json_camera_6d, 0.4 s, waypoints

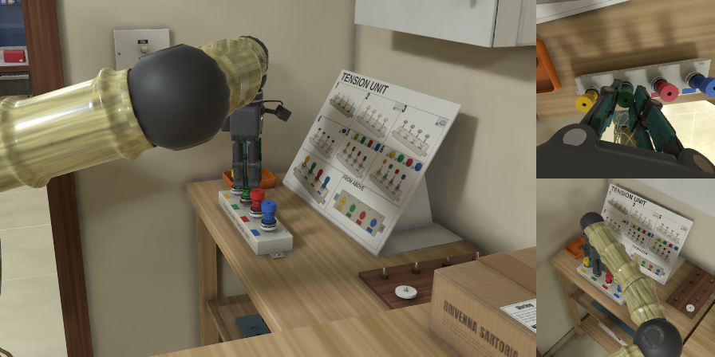R -41 -6 1201, 0 94 33, -10 33 -94, 23. Camera 443, 0 -94 -33
{"arm": {"position": [-0.041, -0.006, 1.201], "rotation": [0.995, 0.034, -0.096, -0.101, 0.331, -0.938], "gripper": 0.023}}

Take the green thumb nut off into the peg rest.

{"arm": {"position": [-0.041, -0.007, 1.200], "rotation": [0.841, -0.177, 0.511, 0.541, 0.284, -0.792], "gripper": 0.000}}
